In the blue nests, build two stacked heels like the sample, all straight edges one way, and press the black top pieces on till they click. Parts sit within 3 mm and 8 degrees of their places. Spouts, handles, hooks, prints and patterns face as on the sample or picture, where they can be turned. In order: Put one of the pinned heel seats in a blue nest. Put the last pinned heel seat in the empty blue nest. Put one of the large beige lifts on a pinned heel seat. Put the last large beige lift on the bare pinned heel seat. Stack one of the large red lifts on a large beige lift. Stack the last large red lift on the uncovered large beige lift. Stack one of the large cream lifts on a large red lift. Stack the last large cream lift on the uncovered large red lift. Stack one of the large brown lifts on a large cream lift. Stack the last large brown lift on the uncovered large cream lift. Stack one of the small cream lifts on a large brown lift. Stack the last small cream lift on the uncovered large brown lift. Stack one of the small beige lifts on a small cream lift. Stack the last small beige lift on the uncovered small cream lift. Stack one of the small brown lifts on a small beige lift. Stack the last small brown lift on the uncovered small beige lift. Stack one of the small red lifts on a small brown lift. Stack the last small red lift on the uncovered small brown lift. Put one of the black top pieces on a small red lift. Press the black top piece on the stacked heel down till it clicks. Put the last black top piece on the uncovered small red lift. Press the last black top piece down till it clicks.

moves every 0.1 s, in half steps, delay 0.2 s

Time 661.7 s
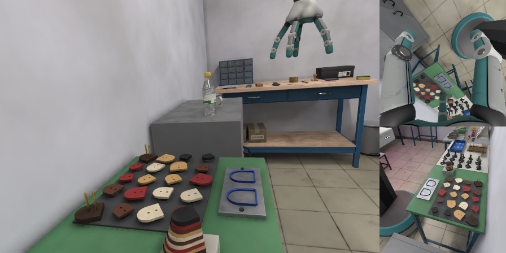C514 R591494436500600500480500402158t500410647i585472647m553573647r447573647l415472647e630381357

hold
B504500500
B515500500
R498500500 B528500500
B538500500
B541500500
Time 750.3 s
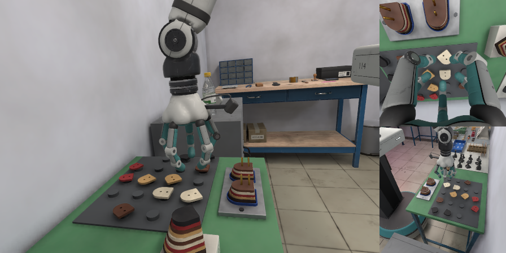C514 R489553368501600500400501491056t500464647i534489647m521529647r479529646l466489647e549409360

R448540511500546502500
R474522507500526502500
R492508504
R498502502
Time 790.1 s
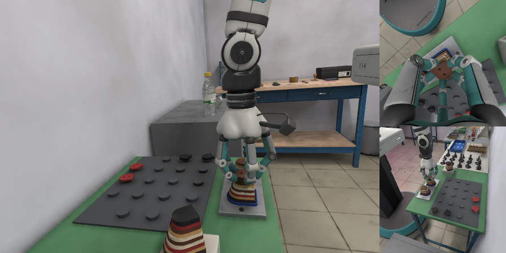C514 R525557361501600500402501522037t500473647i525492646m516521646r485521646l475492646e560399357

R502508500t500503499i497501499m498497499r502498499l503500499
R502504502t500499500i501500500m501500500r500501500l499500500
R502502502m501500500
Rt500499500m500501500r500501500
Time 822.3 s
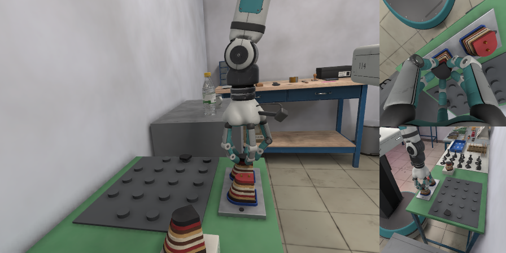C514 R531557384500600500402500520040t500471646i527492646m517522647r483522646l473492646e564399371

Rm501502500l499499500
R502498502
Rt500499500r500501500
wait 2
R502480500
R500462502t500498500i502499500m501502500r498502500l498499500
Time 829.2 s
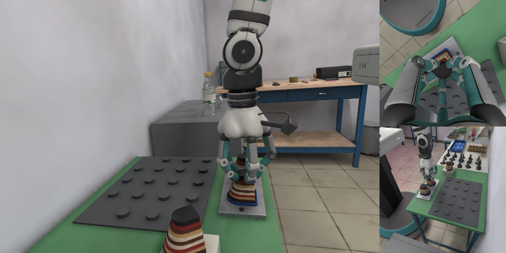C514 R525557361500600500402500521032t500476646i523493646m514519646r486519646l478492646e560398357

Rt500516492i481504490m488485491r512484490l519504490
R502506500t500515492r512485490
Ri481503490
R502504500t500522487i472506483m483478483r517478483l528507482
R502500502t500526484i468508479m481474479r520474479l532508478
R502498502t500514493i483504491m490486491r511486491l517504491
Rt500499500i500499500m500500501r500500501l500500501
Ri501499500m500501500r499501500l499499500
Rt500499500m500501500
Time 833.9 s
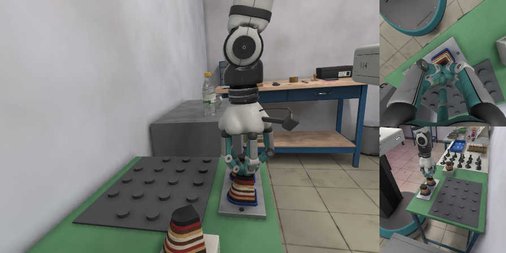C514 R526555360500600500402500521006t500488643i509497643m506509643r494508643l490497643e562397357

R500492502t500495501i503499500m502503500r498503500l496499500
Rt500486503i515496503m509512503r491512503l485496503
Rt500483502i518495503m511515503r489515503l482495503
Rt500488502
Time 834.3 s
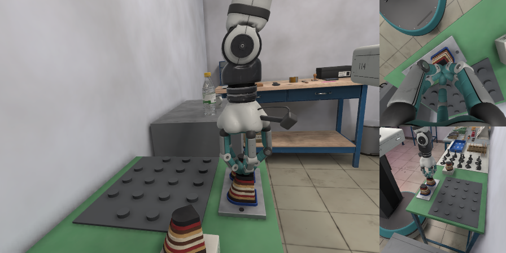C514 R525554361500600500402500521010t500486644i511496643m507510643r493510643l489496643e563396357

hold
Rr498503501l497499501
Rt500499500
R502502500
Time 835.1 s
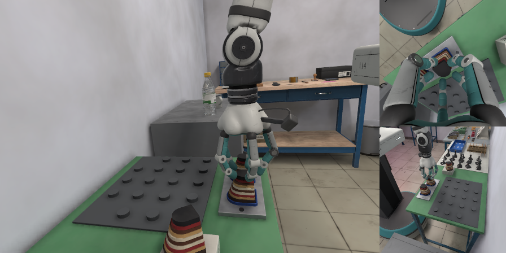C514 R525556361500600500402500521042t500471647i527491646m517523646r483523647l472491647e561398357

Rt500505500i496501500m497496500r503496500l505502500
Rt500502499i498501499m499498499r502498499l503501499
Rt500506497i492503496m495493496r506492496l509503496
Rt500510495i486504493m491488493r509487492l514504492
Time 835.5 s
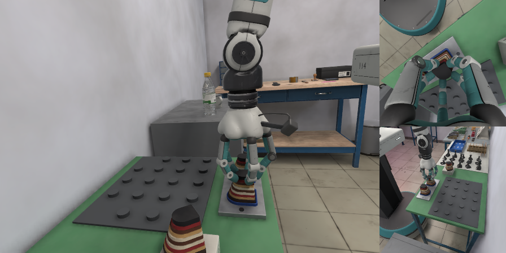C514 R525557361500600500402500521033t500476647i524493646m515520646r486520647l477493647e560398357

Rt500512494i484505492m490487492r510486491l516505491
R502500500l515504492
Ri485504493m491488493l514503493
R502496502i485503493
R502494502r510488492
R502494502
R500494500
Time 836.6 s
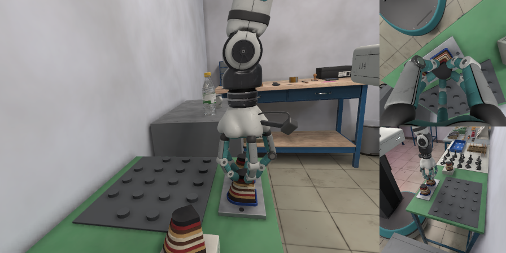C514 R525556361500600500402500521032t500476646i523493646m514519646r486519646l478493646e561398357

hold
R502502502
R502506502t500508497i490502496m494493496r507492496l510501496
Rt500502499i497500499m498498499r502498499l502500499
R502500500t500499500i501500500m500501500r500501500l499500500
Rm500501500r500501500
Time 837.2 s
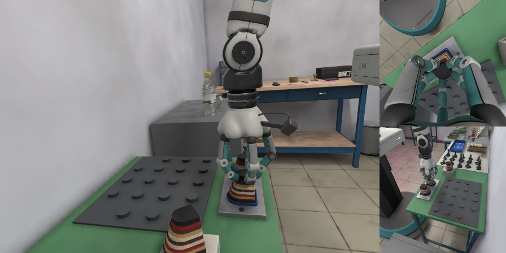C514 R525557361500600500402500521033t500475647i524493646m515520646r486519646l477493646e560399357

Rt500499500m501501500r500501500
Ri501500500r500501500l500500499
Rt500496500i504499500m502503500r498503500l497499500
R502500502i504498500l496499500
Rt500498500i502499500m501502500l497499500
Rt500499500l498499500
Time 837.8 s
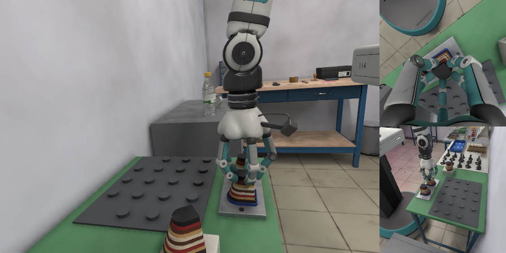C514 R525557361500600500402500521041t500471647i528492646m517523646r484522646l474492646e560399357

Rr499501500
Ri500499500m501501500r499501500
hold
Rl499499500
Ri501500500
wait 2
R502480500t500497500i502499500m501502500r499502500l498499500
R498458502t500494500i505498500m503505500r496505500l495498500
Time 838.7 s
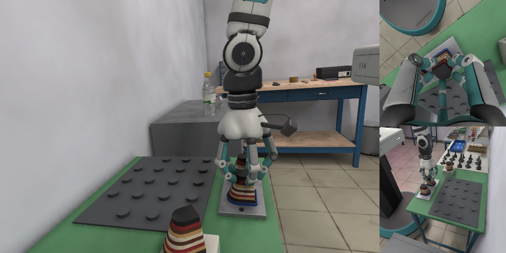C514 R525557361500600500402500521044t500470647i529491646m518525646r482524647l471491646e560399357

R484428506t500491500i508497500m505507500r495508500l492497500
R464410511t500490499i510497500m506509500r494509500l490497500
R428418516t500489499i511497500m507509500r493509500l489497500
R398442522t500489500i512496500m507509500r493509500l489497500
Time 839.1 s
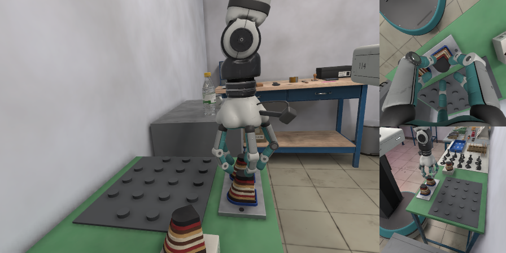C514 R523546361500600500402500521058t500462647i535489646m521530646r478530647l465488646e571392356

R387472527m505507500r495507500l492497500
R395490524l495498500
R426498518
R460498511
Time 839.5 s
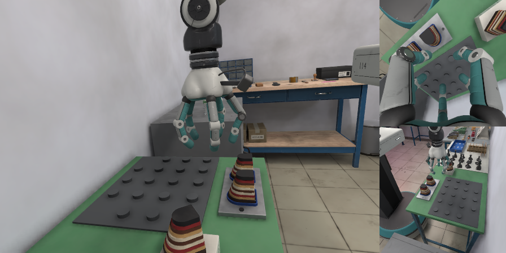C514 R502536366500600500402500521082t500450647i547485646m529540646r471539647l454485646e564396358

hold
R500498502
hold
hold
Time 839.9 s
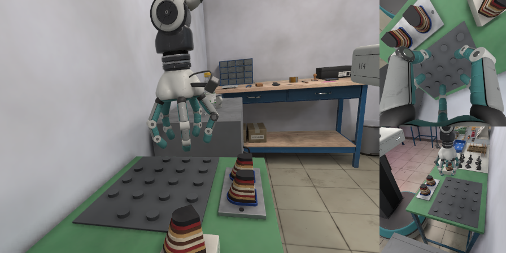C514 R494536368500600500402500521084t500450647i548484646m529541646r471541647l452484646e562398359

hold
hold
hold
hold
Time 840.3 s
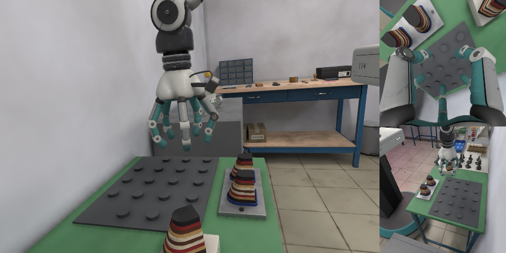C514 R494536368500600500402500521084t500450647i548484646m529541646r471541647l452484646e562398358

hold
hold
hold
hold
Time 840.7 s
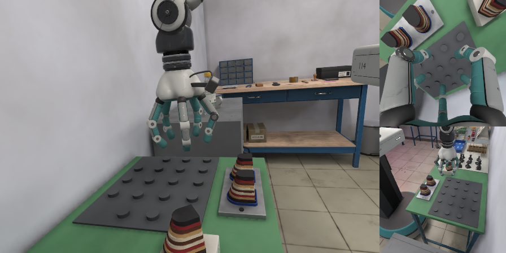C514 R494536368500600500402500521084t500450647i548484646m529541646r471541647l452484646e562398358

done
